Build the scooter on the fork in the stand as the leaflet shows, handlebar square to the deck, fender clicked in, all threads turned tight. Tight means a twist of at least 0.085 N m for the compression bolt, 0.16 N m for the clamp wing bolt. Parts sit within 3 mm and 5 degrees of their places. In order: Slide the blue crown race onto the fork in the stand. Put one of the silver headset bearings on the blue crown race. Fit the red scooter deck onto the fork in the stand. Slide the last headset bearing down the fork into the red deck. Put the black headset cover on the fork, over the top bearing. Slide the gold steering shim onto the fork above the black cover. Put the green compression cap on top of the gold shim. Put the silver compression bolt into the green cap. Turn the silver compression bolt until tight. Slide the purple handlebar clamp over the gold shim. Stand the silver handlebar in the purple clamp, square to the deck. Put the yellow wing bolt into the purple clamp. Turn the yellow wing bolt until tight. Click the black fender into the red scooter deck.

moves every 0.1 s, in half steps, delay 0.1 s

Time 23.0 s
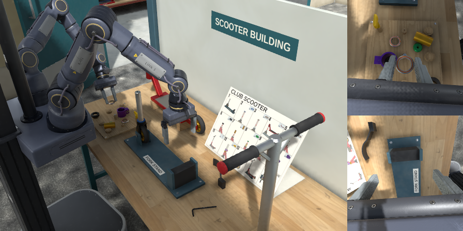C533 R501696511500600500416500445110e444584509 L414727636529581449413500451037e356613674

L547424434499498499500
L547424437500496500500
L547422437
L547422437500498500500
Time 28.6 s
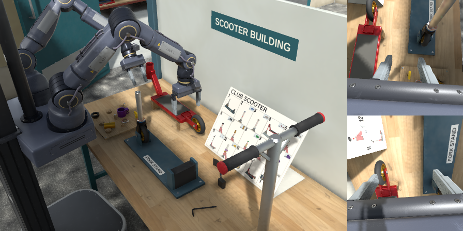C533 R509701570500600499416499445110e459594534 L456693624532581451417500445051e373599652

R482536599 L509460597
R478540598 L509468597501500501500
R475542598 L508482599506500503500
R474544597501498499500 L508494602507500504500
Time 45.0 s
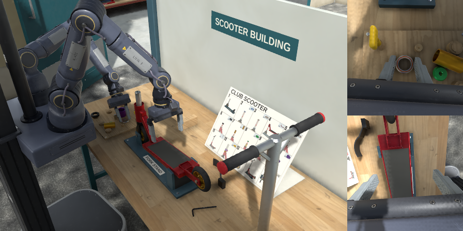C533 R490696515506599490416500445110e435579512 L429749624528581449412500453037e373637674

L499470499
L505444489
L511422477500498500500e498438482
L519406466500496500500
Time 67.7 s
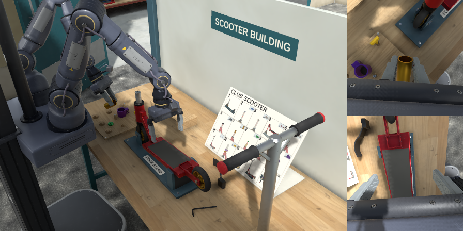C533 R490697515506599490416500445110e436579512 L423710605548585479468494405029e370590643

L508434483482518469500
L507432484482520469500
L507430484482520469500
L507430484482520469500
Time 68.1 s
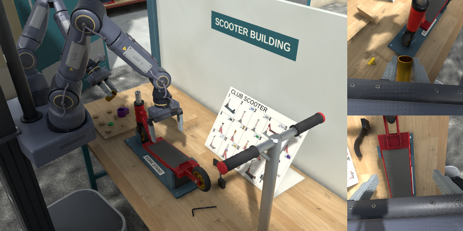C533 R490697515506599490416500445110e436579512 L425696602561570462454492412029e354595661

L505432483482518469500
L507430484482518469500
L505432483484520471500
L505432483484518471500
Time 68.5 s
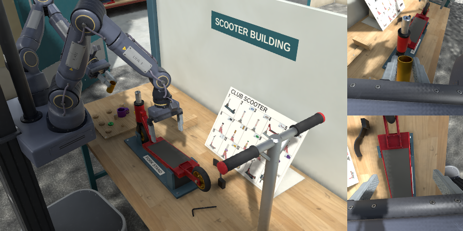C533 R490696515506599490416500445110e436579512 L427681599568550446440494420029e339610676

L507432481481518471500
L508440477481520471500
L513458466481520474500
L522476451478520476500
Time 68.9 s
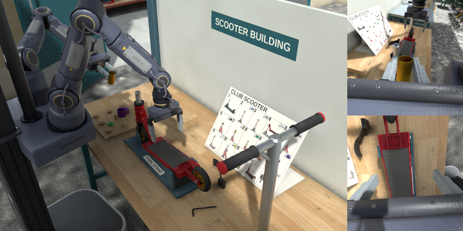C533 R490696515506599490416500445110e436579512 L428667595567528431429499430029e333631686

L527492437475522479500
L527502434478520482500e569652483
L520504450484514488500e552610478
L512502464488510492500
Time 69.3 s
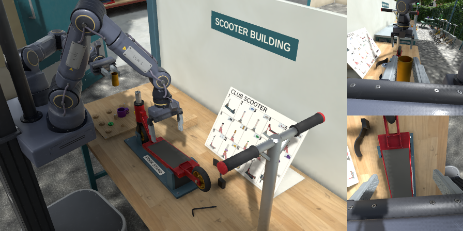C533 R490696515506599490416500445110e436578512 L434664583559506419419500441029e344661686

L504502484
L500500494
hold
hold
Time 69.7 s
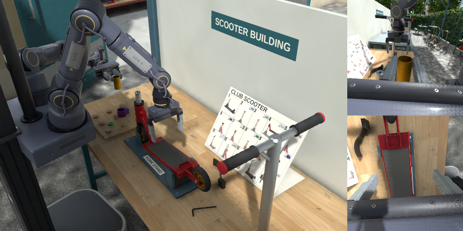C533 R490696515506599490416500445110e435579512 L436665579555499417417500445029e349671683

L514500500
L537504499
L569508497
L588510495
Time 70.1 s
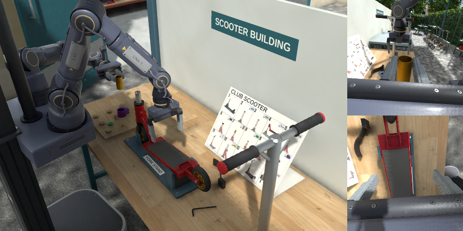C533 R490696515506599490416500445110e435579512 L440666579555499417417500445029e352671682

L576508495
L552506497
L523506499
L506508500
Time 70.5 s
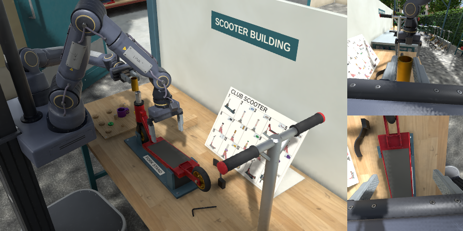C533 R490697515506599490416500445110e435579512 L456668578555499416416500445029e364674677

L497520500
L497532500
L497546500e488550486
L497552500
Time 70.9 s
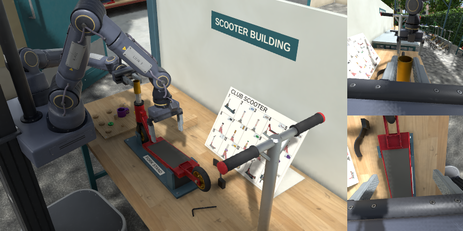C533 R490696515506599490416500445110e435579512 L457672578555499417417500445029e364678676

L497544500
L497532500
L496518502
L496510502500500500514
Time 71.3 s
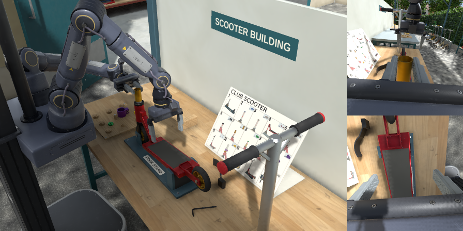C533 R490697515506599490416500445110e436579512 L457681578555499417417500445029e362687673

hold
hold
hold
L497498500
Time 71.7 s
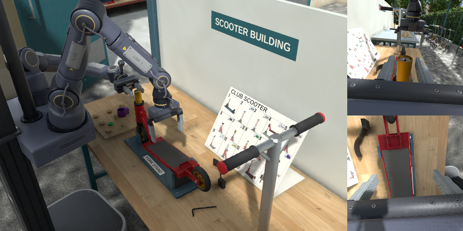C533 R490697515506599490416500445110e436579512 L457683578555499417417500445043e361688672

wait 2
L492490509
L485478519
L474464533501500499500
L466460545504498501500
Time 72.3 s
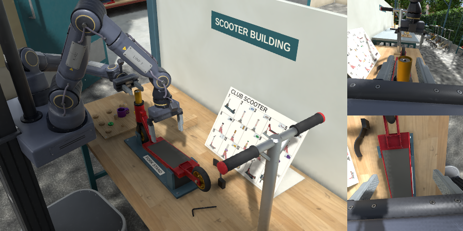C533 R490697515506599490416500445110e436579512 L456681580555499417417500445043e359686674

L459482549509494508500
L453508546516492512500
L450534544522488518500
L449550539526486522500
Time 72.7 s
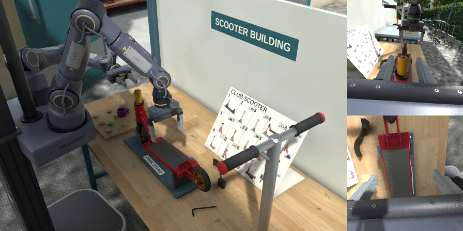C533 R490696515506599490416500445110e436579512 L448678589558508419419500442043e350673682

L449558539527484523500
L450558538527484523500
L450562541527484523500
L446568542527484526500
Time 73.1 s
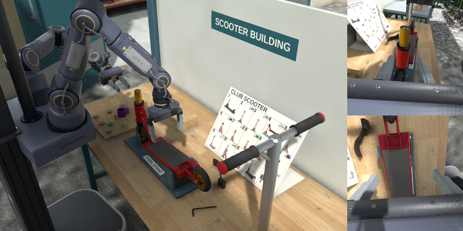C533 R490696515506599490416500445110e436579512 L437689598564532430426499433043e342649687

L446576542526484528500
L446582542523484528500
L447584541523486528500
L444586541522484529500e558430459
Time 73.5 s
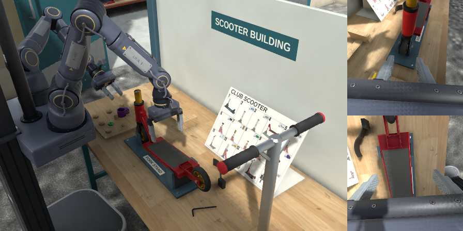C533 R490696515506599490416500445110e436579512 L426705607562556446435499424043e344627683

L446584542522484529500e568440455
L450576538522486526500e570460459
L460560531517488519500e559476468
L472538520512492514500e539488476
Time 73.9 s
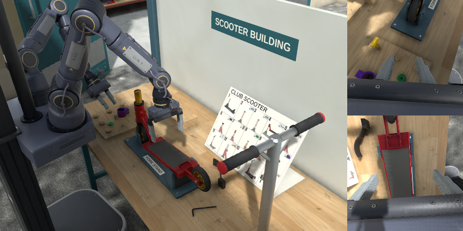C533 R490696515506599490416500445110e436579512 L415723616554575463444499417043e356616675

L486518509e521494487
Le510496493
hold
hold
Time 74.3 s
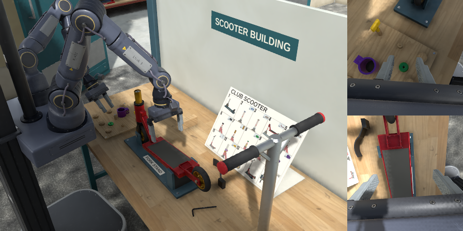C533 R490696515506599490416500445110e435579512 L412728619551580469447500415043e361614672

hold
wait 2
L500500497
hold
hold
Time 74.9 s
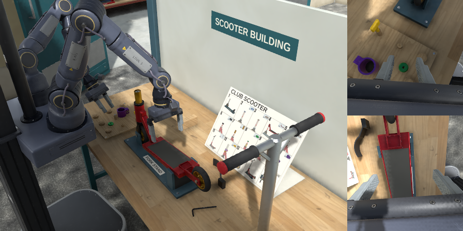C533 R490696515506599490416500445110e435579512 L412728618551580468447500415043e362614672

L497498500
hold
L497504500
L497514500
L497528500
L497546500501500501500
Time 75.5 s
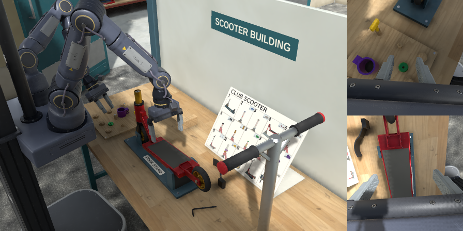C533 R490696515506599490416500445110e435579512 L412730619550580468447500415043e362616672

L496556502
L496560502
L496552502500498500500
L497542500
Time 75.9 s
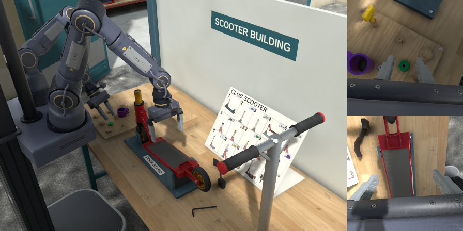C533 R490696515506599490416500445110e435579512 L412741619550581469447500415043e367627675

L497534500
L497522500
L499510499
L499502499
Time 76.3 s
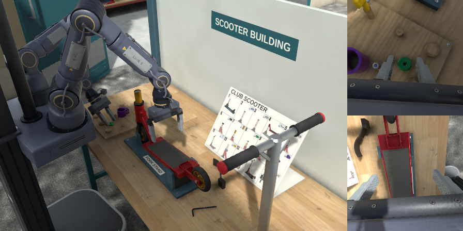C533 R490696515506599490416500445110e435579512 L412749619550581469448500415043e368635676

hold
L499498501500500500495
hold
hold
L499500499
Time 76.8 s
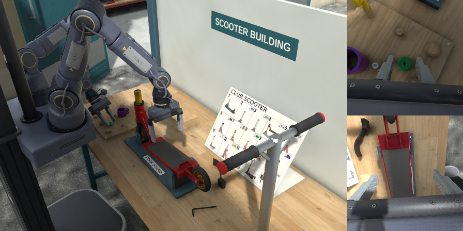C533 R490696515506599490416500445110e435579512 L412749619550581469448500415043e368636676

L499500499500500500495
hold
L497498500500500500495
hold
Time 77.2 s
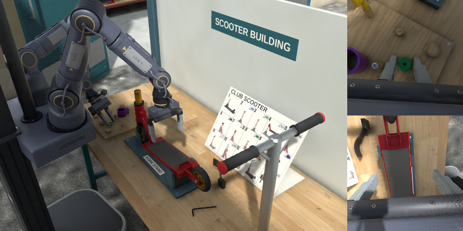C533 R490696515506599490416500445110e435579512 L412749619550581469448500415033e368636676

L499498499500500500495
hold
hold
hold
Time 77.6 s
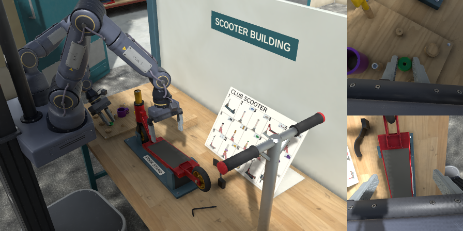C533 R490696515506599490416500445110e435579512 L412749619550581469448500415029e368636676

L497488500
L499474499
L505450491501504499500
L515430484501508499500
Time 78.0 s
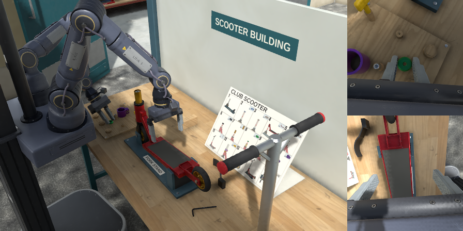C533 R490696515506599490416500445110e435579512 L412746619550581469448500415029e368633676

L529418472500512500500
L537414464500514500500
L542410459500516500500
L543408458500516500500
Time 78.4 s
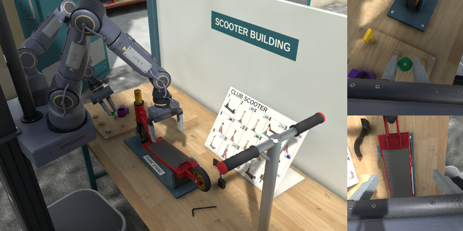C533 R490696515506599490416500445110e435579512 L419728612547581465440500420029e369616669

L543410461499514499500
L542406459499514499500
L539408462500512500500
L542408462500512500500
